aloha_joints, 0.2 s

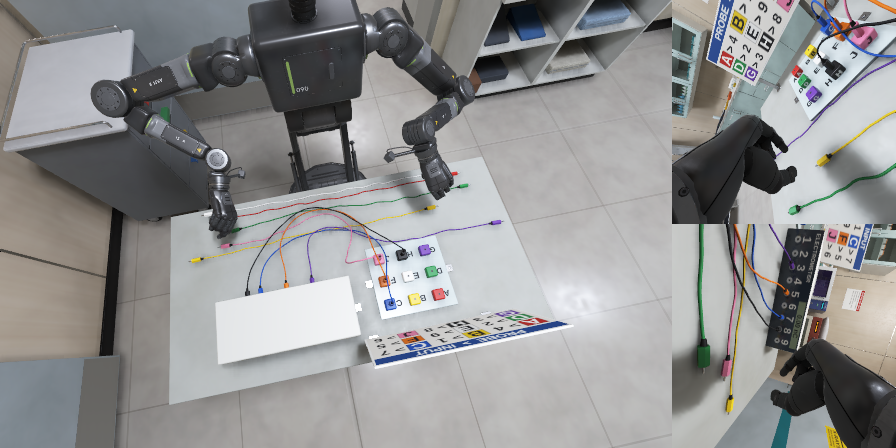R joints 14 86 -56 136 -20 -62 38, 368 -400 118, 49 -68 -54, 82 58 0, 13, tips 16 27 125, 15 67 125, 6 43 74, -10 40 66, -21 40 59. L joints 15 48 -24 134 12 -99 35, 383 315 124, 2 36 -93, -100 -6 -4, 13, tips 15 -27 124, 15 -66 125, 6 -44 74, -10 -41 66, -21 -39 60. Torso joints 351. Base. Camera 770 -48 1003, -36 3 -93, 19 98 -5
[0.256, 0.846, -0.427, 2.337, 0.212, -1.729, 0.618, 0.13, 0.015, -0.027, 0.124, 0.015, -0.066, 0.125, 0.006, -0.044, 0.074, -0.010, -0.041, 0.066, -0.021, -0.039, 0.060, 0.239, 1.505, -0.982, 2.372, -0.342, -1.078, 0.659, 0.13, 0.016, 0.027, 0.125, 0.015, 0.067, 0.125, 0.006, 0.043, 0.074, -0.010, 0.040, 0.066, -0.021, 0.040, 0.059, 0.351, 0.000, 0.000, 0.000]

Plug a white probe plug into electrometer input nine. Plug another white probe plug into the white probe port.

[0.214, 0.895, -0.521, 2.412, 0.063, -1.813, 0.598, 0.13, 0.016, -0.027, 0.124, 0.016, -0.066, 0.125, 0.006, -0.044, 0.074, -0.010, -0.040, 0.066, -0.021, -0.039, 0.060, 0.206, 1.496, -0.997, 2.427, -0.325, -1.286, 0.713, 0.13, 0.016, 0.028, 0.125, 0.015, 0.067, 0.125, 0.006, 0.044, 0.074, -0.010, 0.040, 0.066, -0.022, 0.040, 0.059, 0.351, 0.000, 0.000, 0.000]
